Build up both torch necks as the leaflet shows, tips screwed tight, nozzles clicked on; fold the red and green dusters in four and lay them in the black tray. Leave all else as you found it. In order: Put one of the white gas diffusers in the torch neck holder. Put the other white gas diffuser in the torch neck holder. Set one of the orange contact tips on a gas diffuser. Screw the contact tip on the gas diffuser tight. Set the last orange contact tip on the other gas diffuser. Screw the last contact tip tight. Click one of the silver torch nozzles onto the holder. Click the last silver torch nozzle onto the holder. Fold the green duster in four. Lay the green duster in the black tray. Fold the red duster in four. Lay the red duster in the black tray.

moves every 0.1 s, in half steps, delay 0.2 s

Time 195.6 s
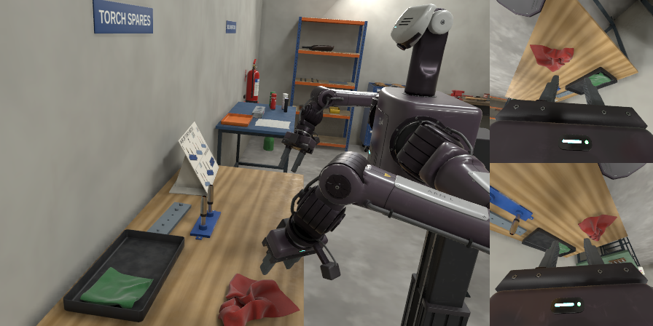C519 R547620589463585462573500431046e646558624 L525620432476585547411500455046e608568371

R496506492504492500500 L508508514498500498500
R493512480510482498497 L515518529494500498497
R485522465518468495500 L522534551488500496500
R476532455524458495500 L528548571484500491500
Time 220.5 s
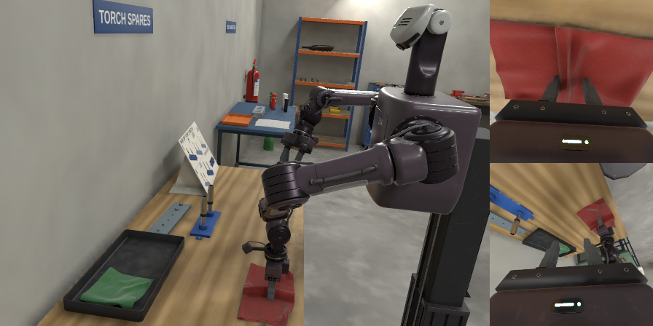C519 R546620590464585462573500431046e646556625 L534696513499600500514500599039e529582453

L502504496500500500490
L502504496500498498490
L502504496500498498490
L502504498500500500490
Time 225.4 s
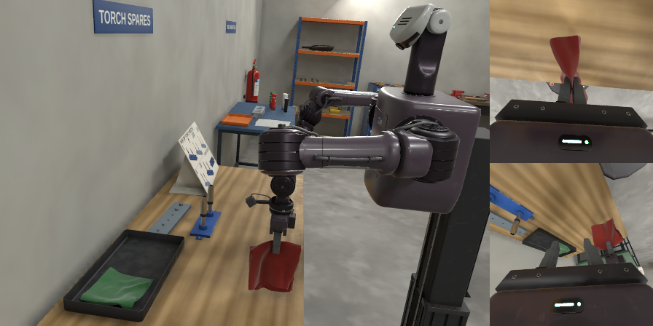C519 R546620590464585461573500432046e646557625 L534652507500600500513500599004e524555440

L505428428e524424433
L503430426e532428431
L503432426498502500500e537444427
L502438432e540452431
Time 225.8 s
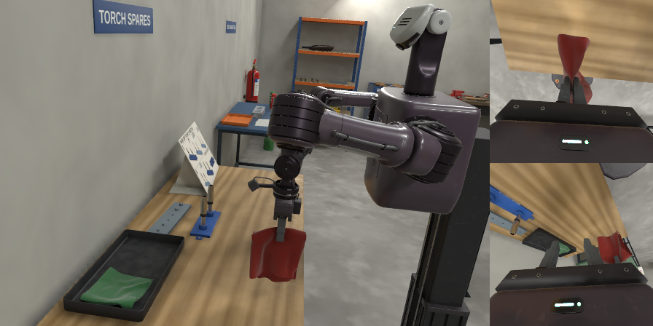C519 R546620590464585461573500432046e646558625 L534637495499600500513500599004e527541429

L502454448e538456451
L501470466e527468471
L501484484
hold
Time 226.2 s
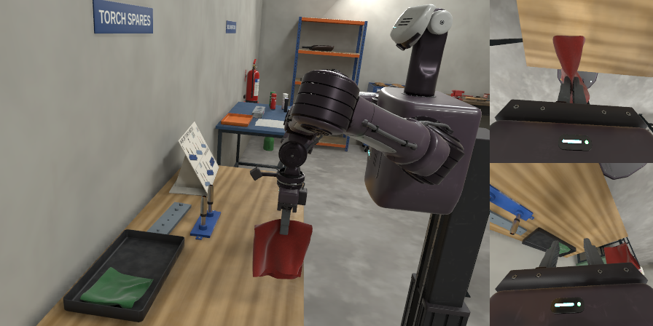C519 R546620590464585462573500432046e646558625 L534625481499600500514500599004e537528413

L502500498
hold
hold
hold
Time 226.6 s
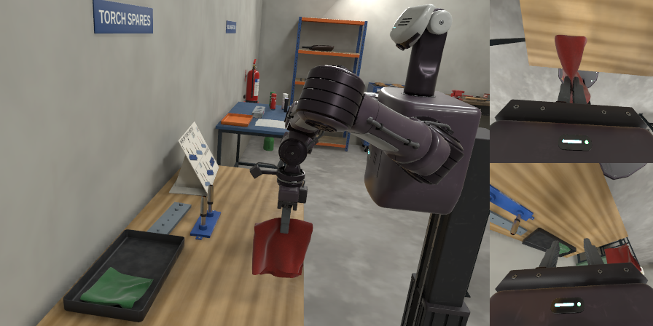C519 R546620590464585462573500431046e646558625 L534624481500600499514501599004e537527413

B503497500
B508490500
B515482500
B522474499
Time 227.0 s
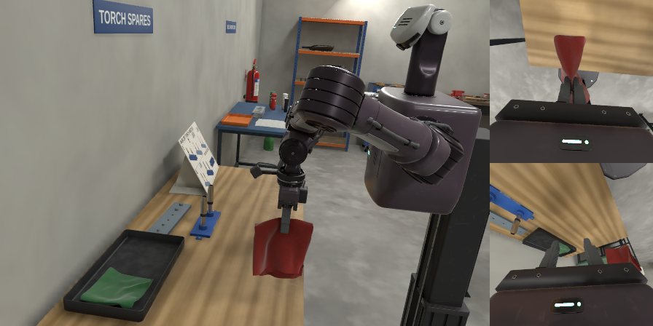C519 R546620590463585462573501431046e645558625 L534624481499600500514500599004e537527413

B528467499
B533461499
B537457500
B541453499
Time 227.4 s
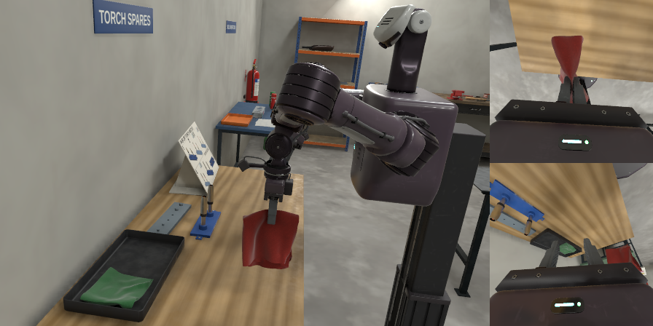C519 R535620607464585462573500431046e635558642 L523624498500600500514500599004e526528430

B542451499
B543450499
B542450499
B541452499
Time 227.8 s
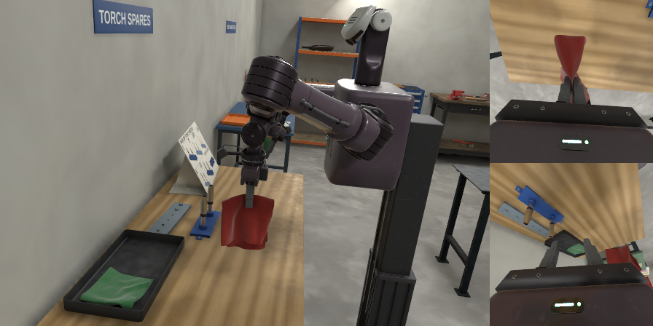C519 R522620628463585462573500431046e624558660 L510624519500600499514501599004e515528448

B538455499
B534460499
B529466500
B524472500
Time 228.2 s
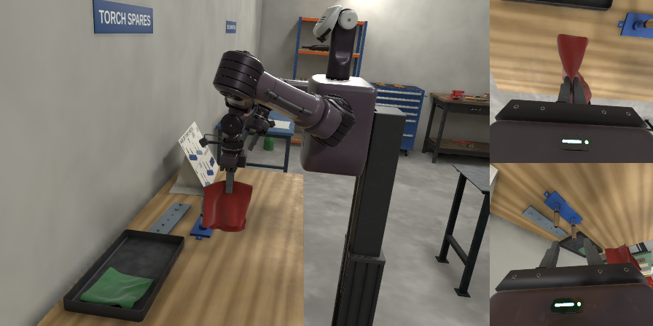C519 R508620652463585462572500431046e610558683 L496624544500600499515501599004e500528472

B518479500
B511487500
B505495500
hold
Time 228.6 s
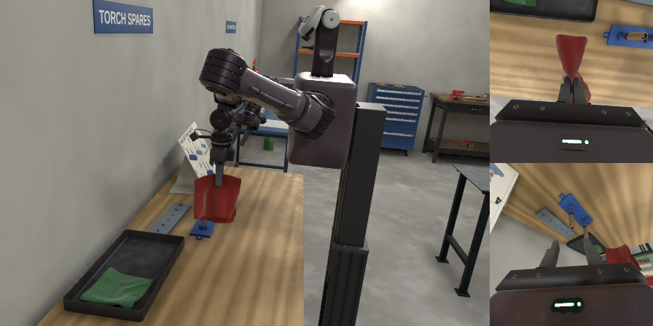C519 R500620665463585462572500431046e601558697 L488624556500600499515501599004e491528486

hold
hold
hold
L498500504
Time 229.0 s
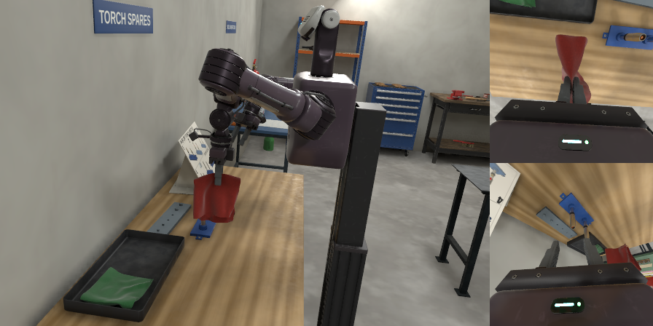C519 R501620664463585462572501431046e600558699 L488624555499600500515500599004e490528487

hold
hold
hold
hold
